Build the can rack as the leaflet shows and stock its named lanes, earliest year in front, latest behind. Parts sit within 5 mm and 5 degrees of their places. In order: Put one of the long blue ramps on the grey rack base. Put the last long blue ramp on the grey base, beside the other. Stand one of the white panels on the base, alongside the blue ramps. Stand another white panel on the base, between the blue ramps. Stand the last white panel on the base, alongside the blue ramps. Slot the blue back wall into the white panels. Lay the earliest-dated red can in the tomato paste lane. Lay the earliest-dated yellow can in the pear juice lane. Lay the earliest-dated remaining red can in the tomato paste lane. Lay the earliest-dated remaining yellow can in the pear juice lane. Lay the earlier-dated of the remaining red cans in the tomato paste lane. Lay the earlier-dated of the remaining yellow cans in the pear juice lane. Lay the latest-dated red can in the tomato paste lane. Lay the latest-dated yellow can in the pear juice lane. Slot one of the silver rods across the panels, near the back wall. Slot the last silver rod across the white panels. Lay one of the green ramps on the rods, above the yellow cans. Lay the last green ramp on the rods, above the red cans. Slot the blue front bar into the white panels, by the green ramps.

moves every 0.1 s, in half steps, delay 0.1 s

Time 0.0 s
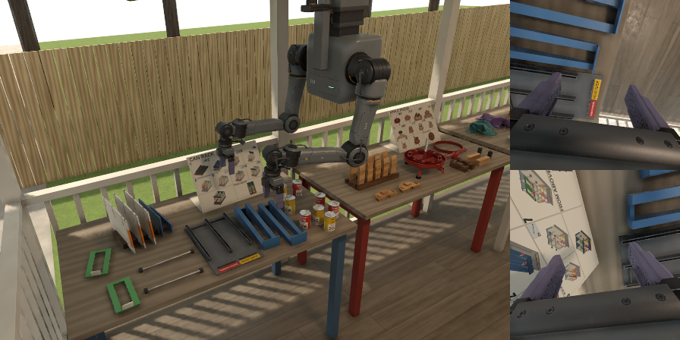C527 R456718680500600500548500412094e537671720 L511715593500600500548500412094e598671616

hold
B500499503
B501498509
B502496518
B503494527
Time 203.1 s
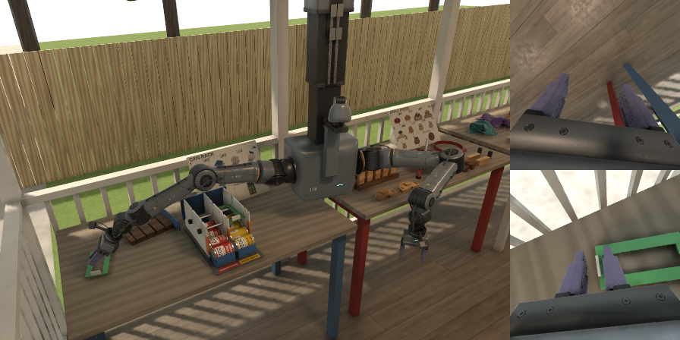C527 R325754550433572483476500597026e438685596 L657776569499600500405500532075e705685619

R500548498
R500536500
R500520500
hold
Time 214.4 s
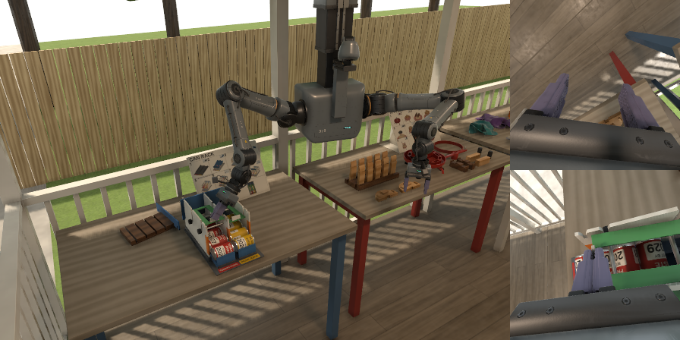C527 R448727580444572458451512586004e468611647 L674726626499600500405500532075e723636677

R500528500
R500516500
R500510500
hold
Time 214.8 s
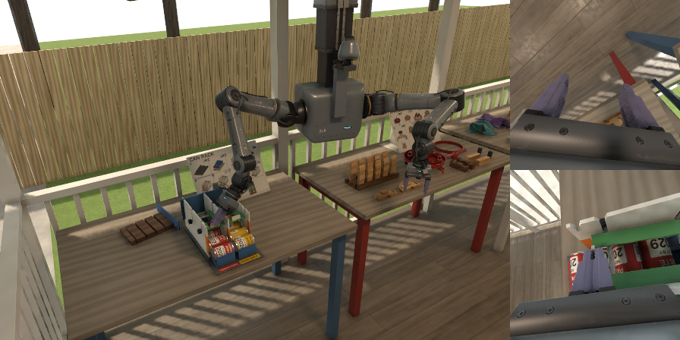C527 R448732580445572458451512586004e468616644 L674726626499600500405500532075e723636677

R500500500500500500515
R500502500
hold
hold
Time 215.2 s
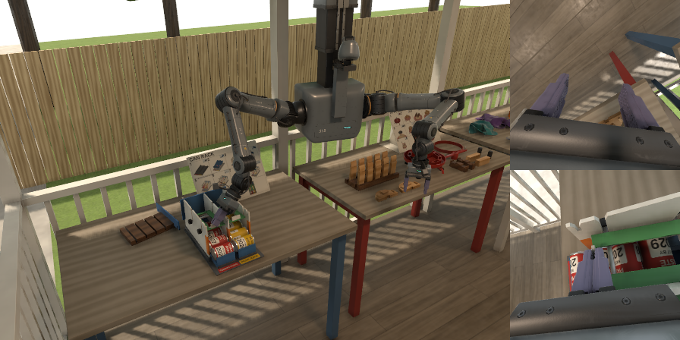C527 R448732580444572458451512586004e467617644 L674726626499600500405499532075e723636677

hold
hold
hold
hold
R500484500
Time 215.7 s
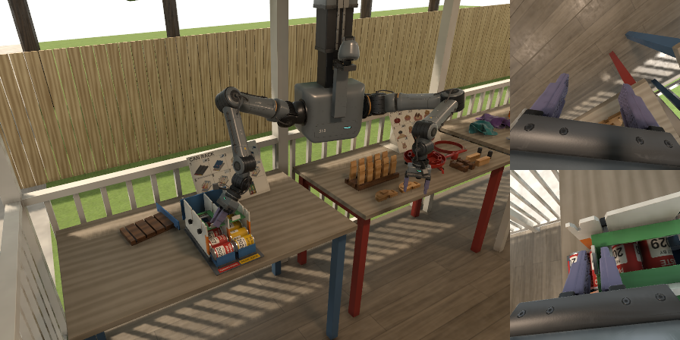C527 R448733580444572458451512586019e467617644 L674726626499600500405499532075e723636677

R498466502500500500507
R491454509500504498500
R479454519500510494500
R461466539501522486500
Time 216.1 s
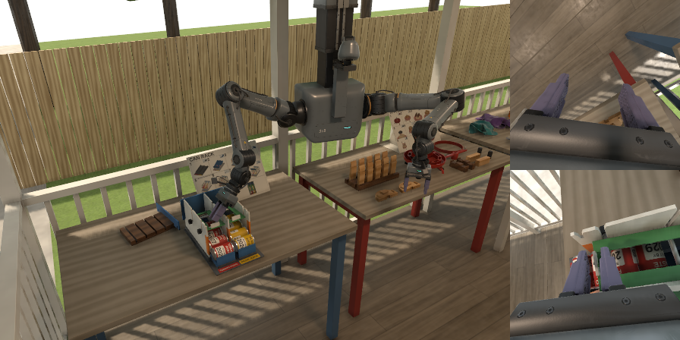C527 R446725582445572459453513587021e468612647 L674726626499600500405499532075e723636677

R442480558500532478500e491468551
R425484571500540474500e490468557
R415482582500546472500e488472563
R412480586500550470500e490476563
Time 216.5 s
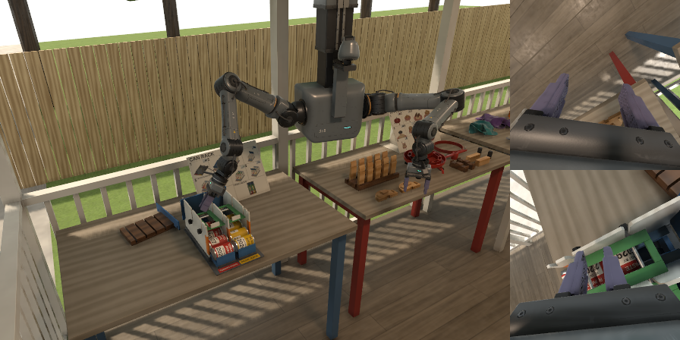C527 R433720595449582473480519596026e466605658 L674726626499600500405499532075e723636677

R412480588500550468500e492482559
R412480588500550468500e490490553
R414482586500550468500e487500543
R416500584500548468500
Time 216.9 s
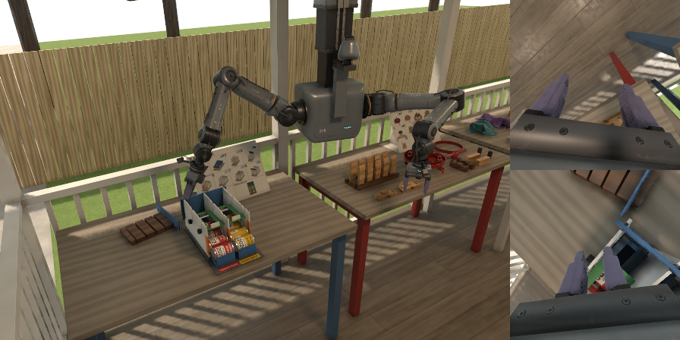C527 R413716615463592490522520595026e464601672 L674726626499600500405499532075e723636677

R417524582500548468500
R429556573500542472500
R440582562500536478500
R450600554499532482500
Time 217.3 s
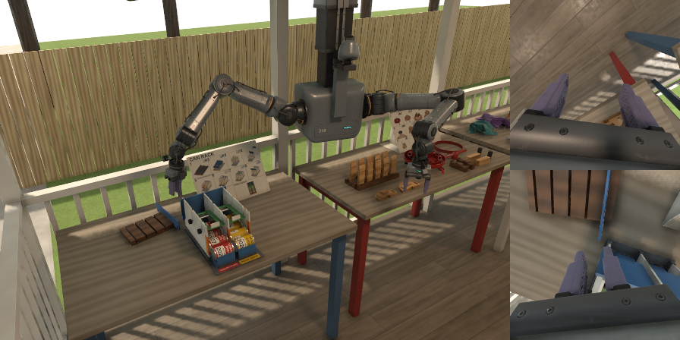C527 R396724632484599498557511582026e457610676 L674726626499600500405499532075e723635677

R453602547499528484500
R459594541501524484500
R464580533499520488500
R473556522499514492500
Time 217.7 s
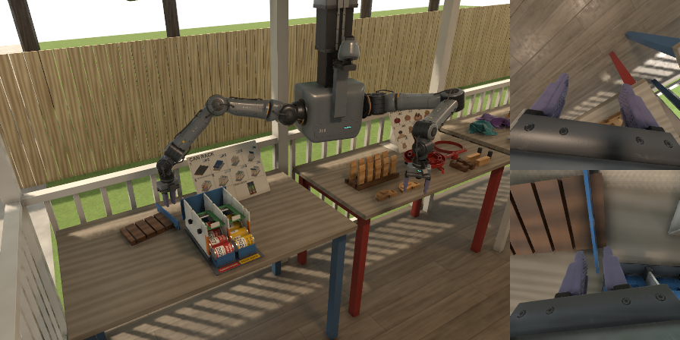C527 R386745642497600500573502568026e450631673 L674726626499600500405499532075e723635677

R483534515500508496500
R492516507500504498500
R498506502500502500500
hold
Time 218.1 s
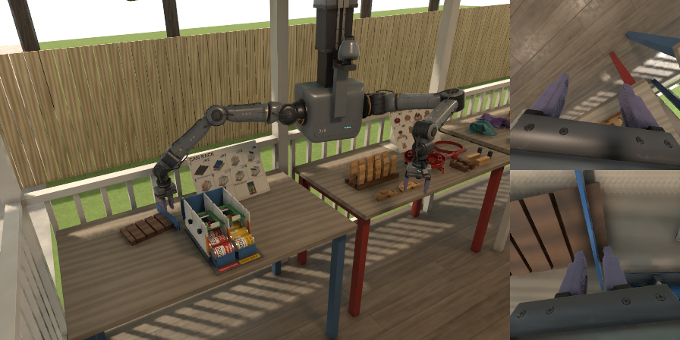C527 R383752645501600500577499564026e448642671 L674726626499600500405499532075e723635677

hold
R498514498
R498530498
R502542500
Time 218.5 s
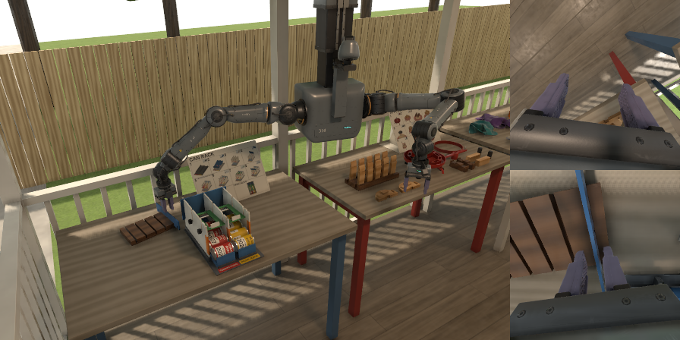C527 R383754645500600500577500563026e448643671 L674726626499600500405499532075e723635677

R500544500
R500538500
R500528500500500500474
R500516500
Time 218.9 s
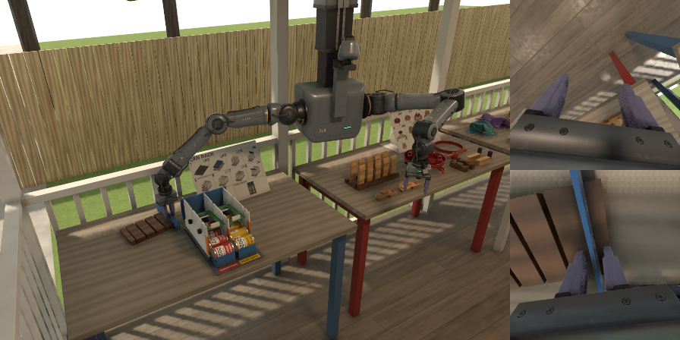C527 R383763645500600500577500563026e448651669 L674726626499600500405500532075e723635677

R500508500
hold
hold
hold
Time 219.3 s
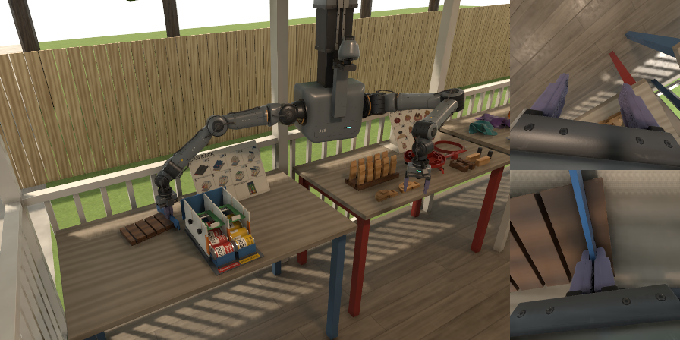C527 R383764645500600500577500563005e449653669 L674726626499600500405499532075e723635677

hold
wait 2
R500486500
R500466500
R500436500
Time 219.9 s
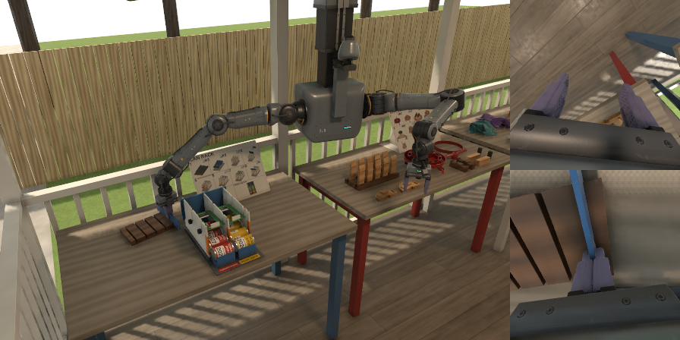C527 R383762645500600500577500563005e449652669 L674726626499600500405500532075e723635677

R500412500
R498392500
R500382500
R500378498
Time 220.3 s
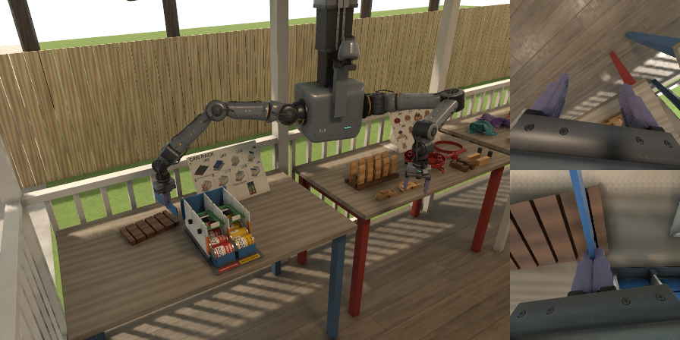C527 R383742645500600500577500563005e449637672 L674726626499600500405500532075e723635677

R504378496500498500500
R521384485500490500500
R542398471500480498500
R565430455500468498500
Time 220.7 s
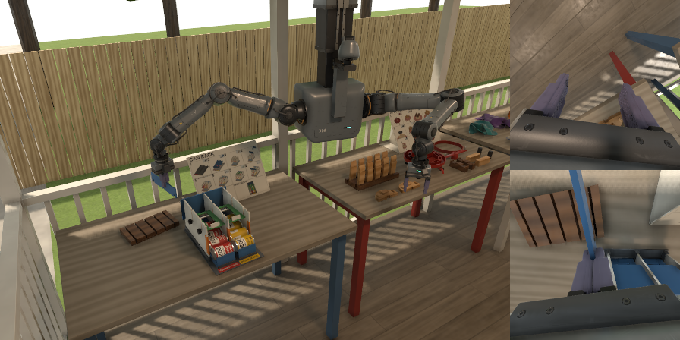C527 R386716643499600500574501567005e453618676 L674726626499600500405499532075e723635676

R584462442500460498500
R592486436502456500500e533452484
R592496436500456500500e531460480
R592502436500456498500
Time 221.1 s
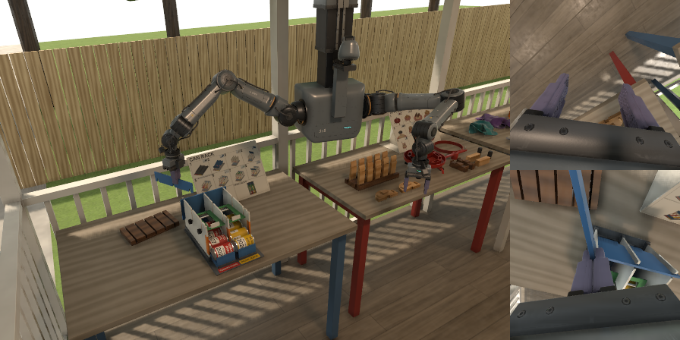C527 R404709630499600501550500587005e461604674 L674726626500600500405500532075e723636677

R592504438500456498500
R592506438500456500500
R590506438500456500500
R590508436500456498500
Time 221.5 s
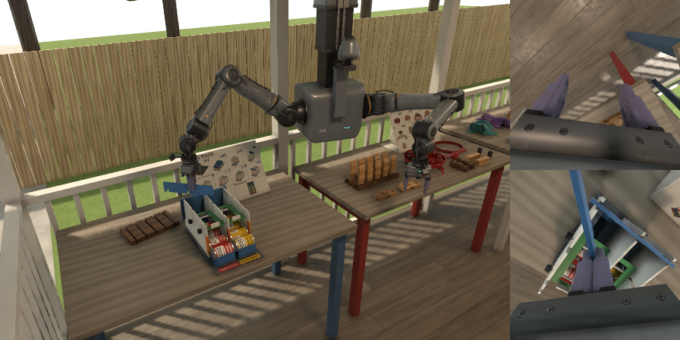C527 R425710616499600500518500598005e466598669 L674726626500600500405500532075e723636676

R590510436500456498500
R592510438500456500500
R592510438498456500500e529492456
R590510438498458498500e527498454
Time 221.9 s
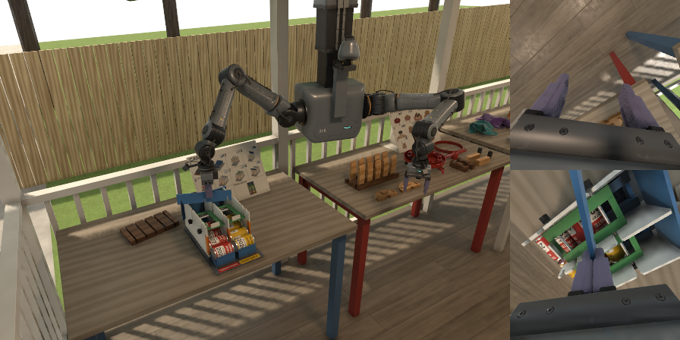C527 R445712602500600501484499599005e471597661 L674726626500600500405500532075e723636676

R584510440500460500500e513510461
R573508449500464500500
R559510460500470498500
R538516473498482500500
